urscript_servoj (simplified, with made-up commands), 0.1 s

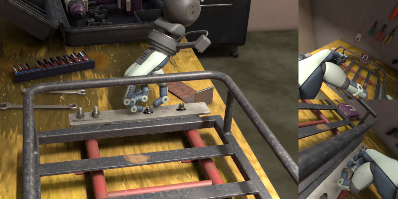R joints 135 3 8 101 5 -1 18, 582 -155 977, -3 24 -97, 97 -23 -9, 10, tips 14 23 90, 15 56 92, 6 37 62, -8 34 55. L joints 158 49 66 103 57 -16 30, 516 160 1352, 33 -78 -53, -86 -48 17, 81, tips 13 10 103, 18 -89 104, 3 -89 105, -11 -90 102. Torso joints 756. Camera 1046 505 1470, -50 -71 -50, -83 56 2
right: servoj([2.3612, 0.0455, 0.1372, 1.7586, 0.0891, -0.0101, 0.3188])
right: rq_move(223)
right: set_thumb([0.014, 0.023, 0.090])
right: set_index([0.015, 0.056, 0.092])
right: set_middle([0.006, 0.037, 0.062])
right: set_ring([-0.008, 0.034, 0.055])
left: servoj([2.7528, 0.8517, 1.1480, 1.7906, 0.9913, -0.2719, 0.5318])
left: rq_move(0)
left: set_thumb([0.013, 0.010, 0.103])
left: set_index([0.018, -0.089, 0.104])
left: set_middle([0.003, -0.089, 0.105])
left: set_ring([-0.011, -0.090, 0.102])
set_torso([0.756])

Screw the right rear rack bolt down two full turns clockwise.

right: servoj([2.3265, 0.1252, 0.0763, 1.6816, -0.1340, -0.1149, -0.0367])
right: rq_move(221)
right: set_index([0.015, 0.055, 0.092])
right: set_middle([0.006, 0.037, 0.063])
